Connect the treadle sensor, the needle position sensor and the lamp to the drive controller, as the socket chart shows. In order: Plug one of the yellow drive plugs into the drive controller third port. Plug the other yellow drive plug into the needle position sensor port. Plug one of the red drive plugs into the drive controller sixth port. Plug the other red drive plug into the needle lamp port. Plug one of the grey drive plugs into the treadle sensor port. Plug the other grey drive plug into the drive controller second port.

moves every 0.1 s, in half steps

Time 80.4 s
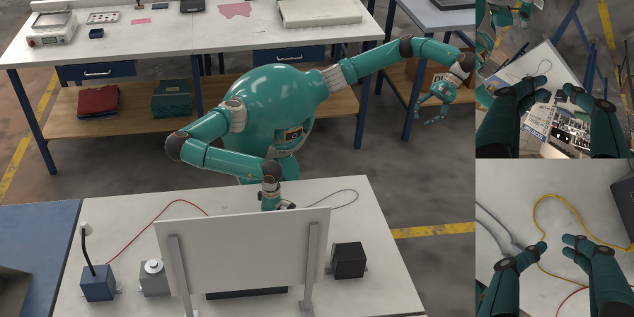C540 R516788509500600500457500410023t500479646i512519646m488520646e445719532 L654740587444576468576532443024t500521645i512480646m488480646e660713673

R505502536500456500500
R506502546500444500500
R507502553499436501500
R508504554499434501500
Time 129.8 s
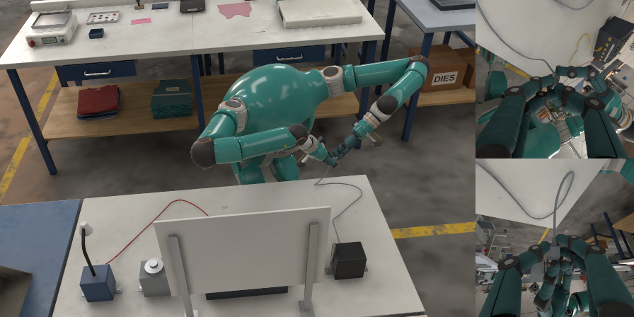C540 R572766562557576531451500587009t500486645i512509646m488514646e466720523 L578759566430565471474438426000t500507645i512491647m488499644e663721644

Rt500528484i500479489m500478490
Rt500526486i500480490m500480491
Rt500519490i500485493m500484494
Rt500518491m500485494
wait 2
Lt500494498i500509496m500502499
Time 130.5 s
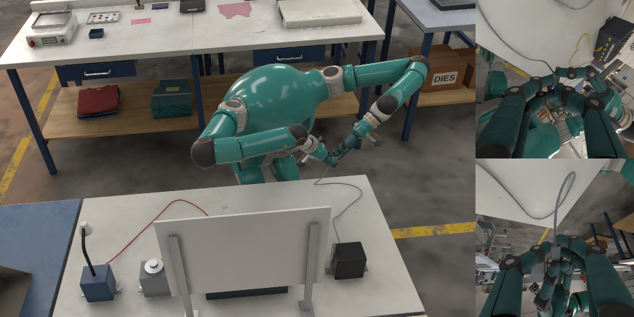C540 R572766562557576531451500587007t500488644i512509646m488514646e466720523 L578759566430565471474438426000t500507645i512491647m488499644e663721644

Lt500499500i500502500m500501500
Lt500501500i500499500m500499500
Lt500502500i500498500m500497500
Lt500504499i500497499m500496500
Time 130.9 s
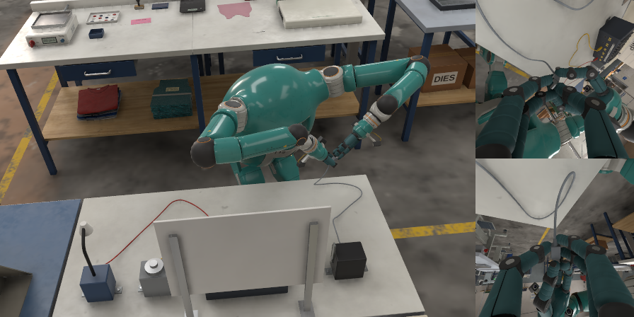C540 R572766562557576531451500587007t500488644i512509646m488514646e466720523 L578759566430565471474438426000t500509645i512488648m488497644e663721644

Lt500507500i500494499m500492501
Lt500512500i500490499m500486502
Lt500509501i500493500m500487502
Li500496500m500490501
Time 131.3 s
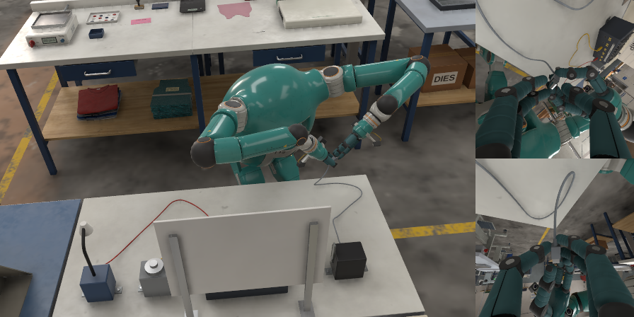C540 R572766562557576531451500587007t500488644i512509646m488514646e466720523 L578759566430565471474438426020t500520645i512480647m488484646e663721644

hold
L506496500t500501500
L518484505
L536472514
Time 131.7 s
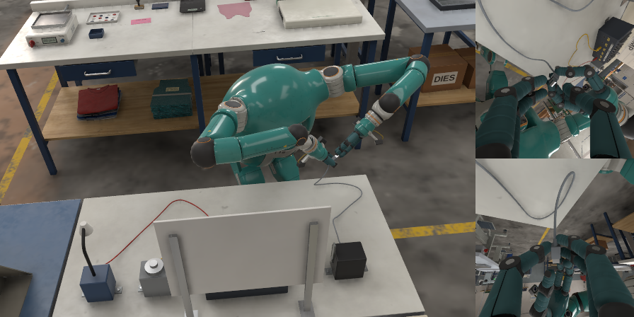C540 R572766561557576531451500587007t500488644i512509646m488514646e466720523 L580758566430565471474438426023t500521646i512480647m488481646e663721645

L557464522
R495502494501504501500 L575464524501500499500
R483506481498514504500 L588470524503500495500
R470512463497528508500 L593478524505502493500e497488548
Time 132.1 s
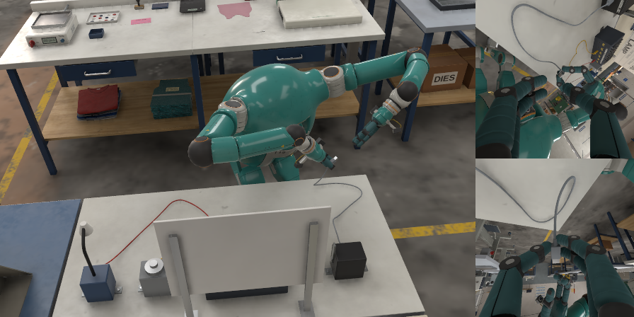C540 R569767558557578526458500591007t500488644i512509646m488514646e464720524 L598750572431567472472440425023t500521645i512480647m488481646e664720657

R457514445496544514500 L593482524505502493500
R445518431499554517500 L593482524503500495500
R438520427500560518500t500521489i500483492m500483493 L595484523505500493500
R434522425500564521500t500524487i500481491m500481492 L595484523505500493500
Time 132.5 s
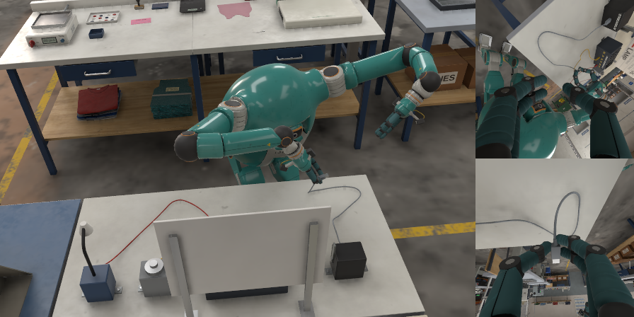C540 R556772543552585502499498600007t500488644i512509646m488514646e453717528 L619746577434571474469443424023t500521645i512480647m488481646e663719665

R428522428503566521500t500520490i500484493m500484494e460490522 L596484524505500493500
R426522432506566519500t500521489i500483492m500483493e463492522 L596484524505500493500
R420524434509568519500t500518491i500485493m500485494e466500519 L598484523503500492500
R419524438512568519500t500521489i500483492m500483493e469502517 L591484521503500492500
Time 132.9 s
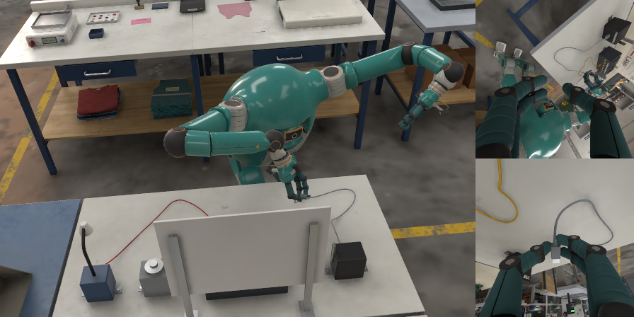C540 R539777527536592484548496588007t500488644i512509646m488514646e445716533 L640743583438574475467447422023t500521645i512480647m488481646e662719668

R416524444513568518500t500520490i500484492m500484493 L581486519503500495500
R414524448515566516500t500522488i500482491m500482492 L567488515503500495500
R410524449518566514500t500518491i500485493m500485494 L550492512
R411524448518566511500 L532494506
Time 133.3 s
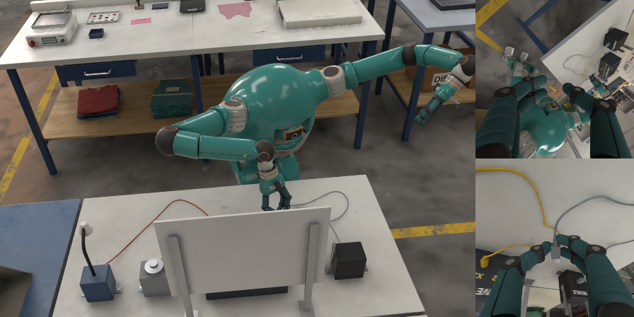C540 R519782516516597483585495552007t500488644i512509646m488514646e437718537 L654740586440576476466449421023t500521645i512480647m488481646e663719667

R414526445518564508500 L515498502501500499500
R426528440517556507500
R450530435511540504500
R473528436507524502500
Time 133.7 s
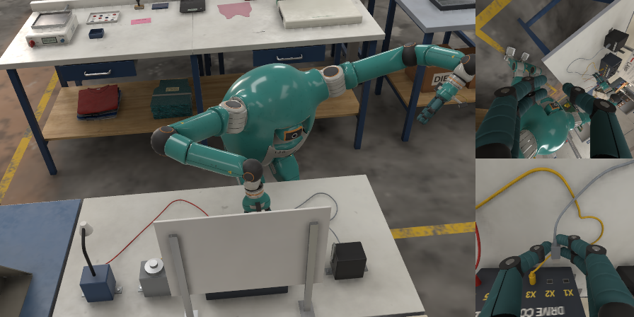C540 R505788502507599489598495517007t500488644i512509646m488514646e433720540 L655740586440577477465449421023t500521645i512480647m488481646e663719666

R490522450503510500500
R501514467
R502506485
hold
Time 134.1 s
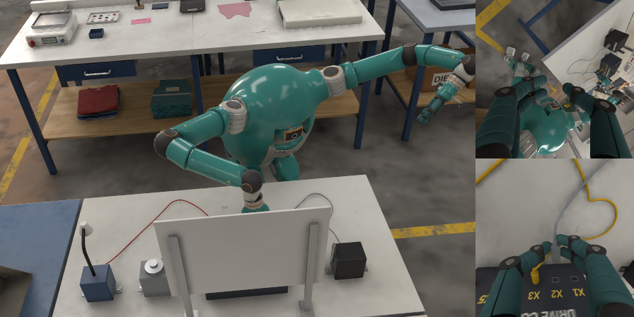C540 R505791496507599490599495515007t500488644i512509646m488514646e435721538 L655740586440577477465449421023t500521645i512480647m488481646e663719666

R500500500
hold
hold
R502498485501504501500e509494495
R506496471503506500500e521494487
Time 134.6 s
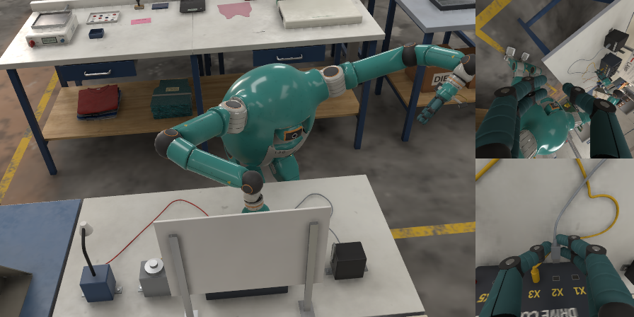C540 R505791494506599490599495513007t500488644i512509646m488514646e436721537 L655740586440577477465449421023t500521645i512480647m488481646e663719666

R506496465503506500500
R505498466503506500500
R505498469501506501500
R503498473
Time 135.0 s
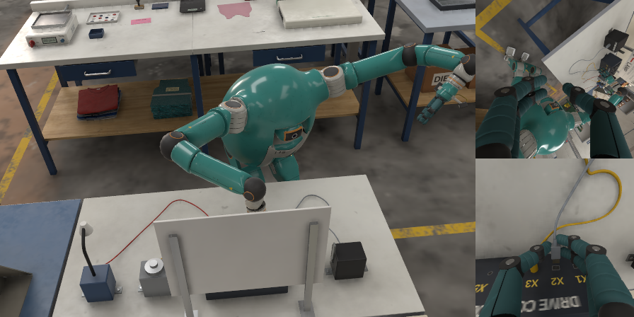C540 R506790487505599492599495509007t500488644i512509646m488514646e441721534 L655740586440577477465449421023t500521645i512480647m488481646e663719666

R501500477
R501500483
R501500486
R501500489
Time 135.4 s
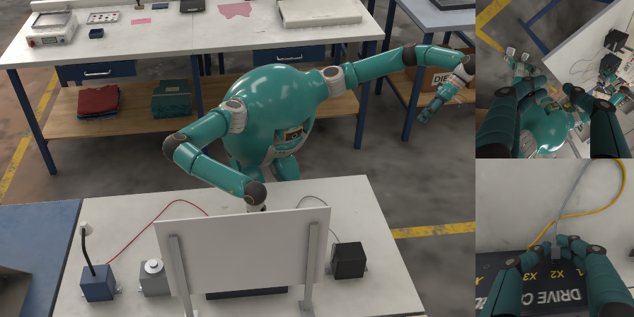C540 R506790484505600492599495509007t500488644i512509646m488514646e443721532 L655740586440577477465449421023t500521645i512480647m488481646e663719666

hold
Rt500520490i500484493m500484493
Rt500522488i500482491m500482492
Rt500525486i500480490m500480491
Rt500526485i500479489m500479490
R502500496
R502500487
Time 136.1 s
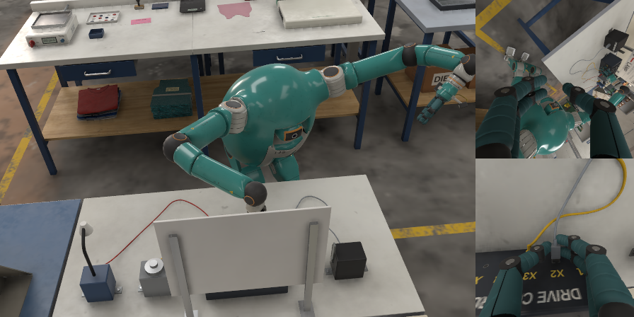C540 R506791483505600492599495509006t500488644i512509646m488513646e443721532 L655740586440577477465449421023t500521645i512480647m488481646e663719666

R501498480
R501498477
R503498479
R501498480
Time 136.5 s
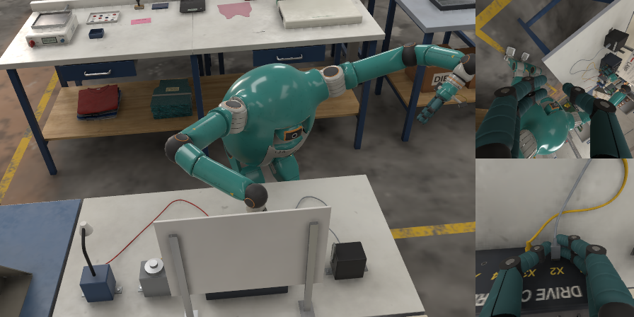C540 R506791482505600493599496509006t500488644i512509646m488513646e445722531 L655740587440577477465449421023t500521645i512480647m488481646e663719666

R501498480
R501498480
R503498482
R501498483
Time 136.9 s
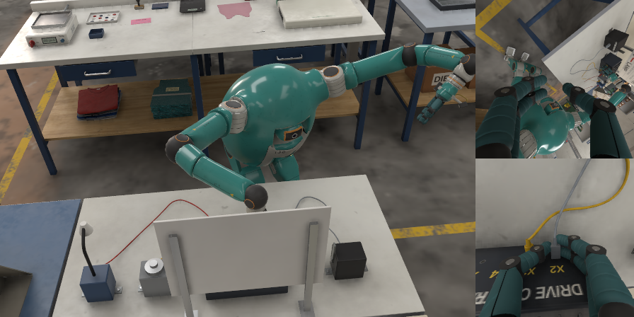C540 R506791481505600493599496509006t500488644i512509646m488513646e445722531 L655740587440577477465449421023t500521645i512480647m488481646e663719666

hold
R503498482
hold
hold
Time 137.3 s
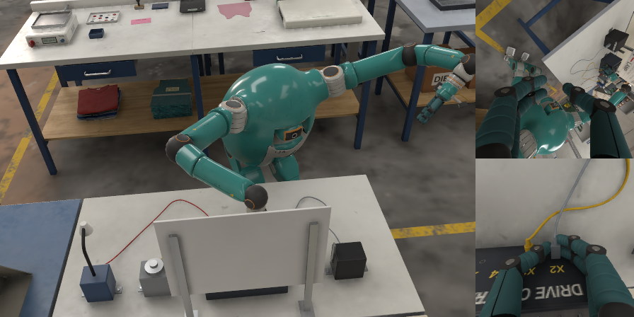C540 R506791481505600493599496509006t500488644i512509646m488513646e446722531 L655740587440577477465449421023t500521645i512480647m488481646e663719666

R501496489
R500496497
R500498500
R500498503499500499500
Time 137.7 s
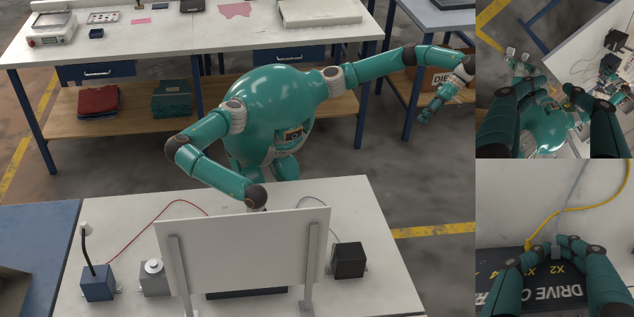C540 R506791481505600492599496509006t500488644i512509646m488513646e445722531 L655740586440577477465449421023t500521645i512480647m488481646e663719666

hold
Rt500524487i500481491m500481492
Rt500518491i500486493m500485494
hold
R501498501m500485494
Rt500512494i500491496m500490496
Rt500501499i500502499m500499499
Rt500493501i500510501m500505501
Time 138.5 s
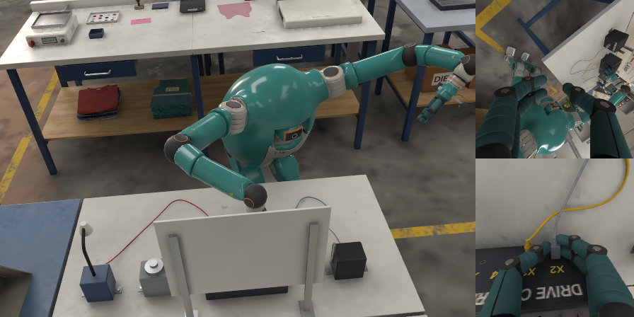C540 R506791481506599491599495509010t500486645i512511646m488515646e444722531 L655740586440577477465449421023t500521645i512480647m488481646e663719666

Rt500492501i500511501m500506501
Rt500492501i500509501m500506501
Rt500496500i500504500m500503500
Rt500499500i500501500
R499498501
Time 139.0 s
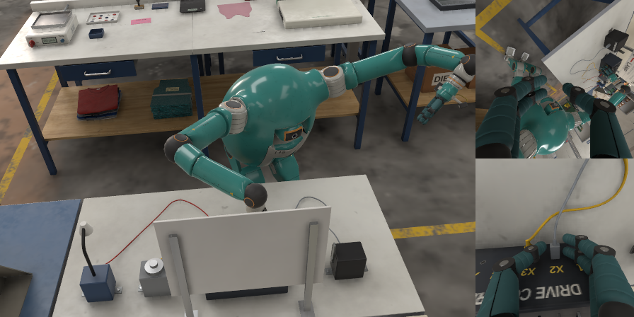C540 R507790481506599492599495509025t500478645i512520647m488520647e444722531 L655740586440577477465449421023t500521645i512480647m488481646e663719666

R498484510
R497468521
R495458542
R492456563
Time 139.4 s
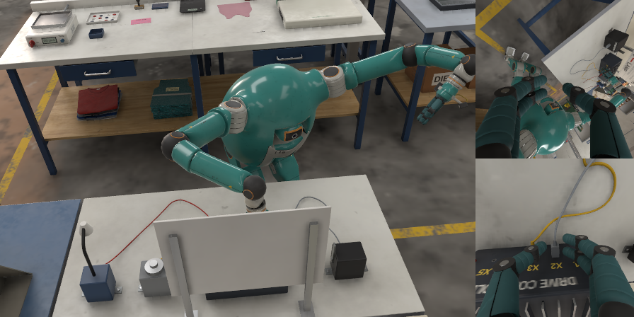C540 R506786485506599491599495509024t500479645i512520647m488520647e441720534 L655740586440577477465449421023t500521645i512480647m488481646e663719666

R491454577
R494452583500500503500
R494446580501500504500
R494440575501500504500 L500500500
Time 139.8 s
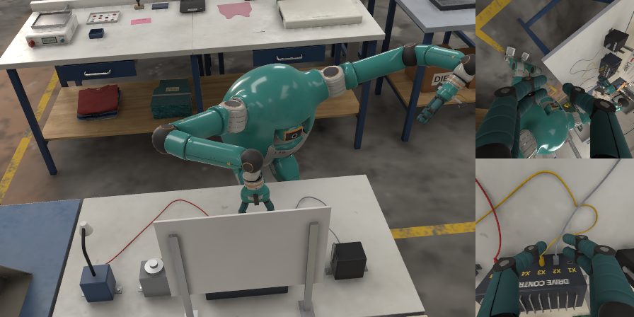C540 R504773504504599490600497509024t500479645i512520647m488520647e433717540 L655740586440577477465449421023t500521645i512480647m488481646e663719666

R495442563501500504500
R495450555501500504500
R498462540
R500472527503500503500
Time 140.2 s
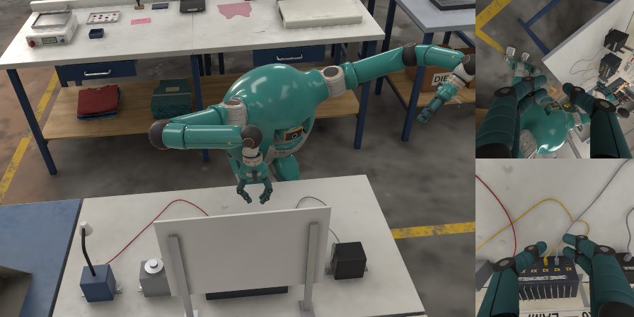C540 R503763515502599490600499509024t500479645i512520647m488520647e431716543 L655740586440577477465449421023t500521645i512480647m488481646e663719666

R499486514
hold
R500500500
hold
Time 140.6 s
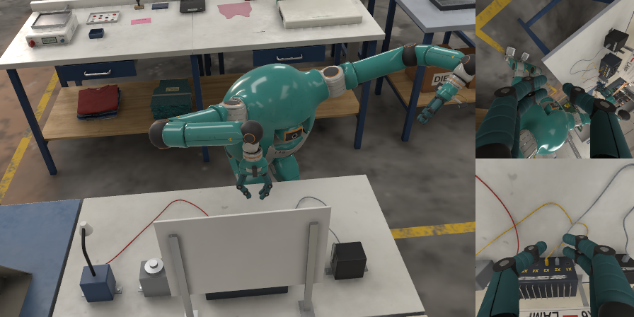C540 R503761517501600491600500509024t500479645i512520647m488520647e431715543 L655740586440577477465449421023t500521645i512480647m488481646e663719666

hold
hold
hold
hold
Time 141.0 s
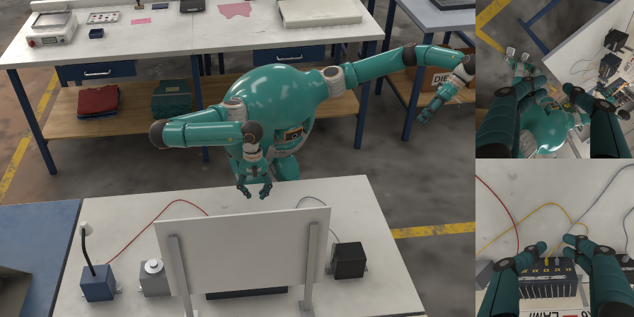C540 R503761517501600491600500509024t500479645i512520647m488520647e431715543 L655740586440577477465449421023t500521645i512480647m488481646e663719666

hold
hold
hold
hold
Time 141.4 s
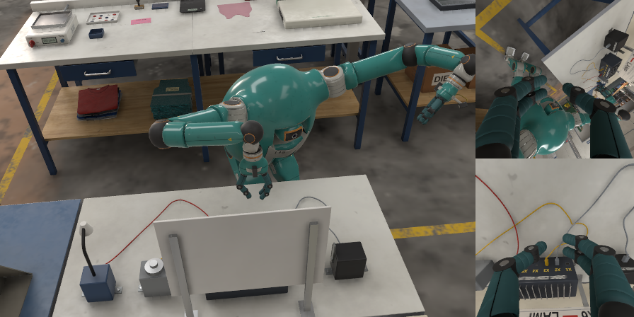C540 R503761517501600491600500509024t500479645i512520647m488520647e431715543 L655740586440577477465449421023t500521645i512480647m488481646e663719666

done
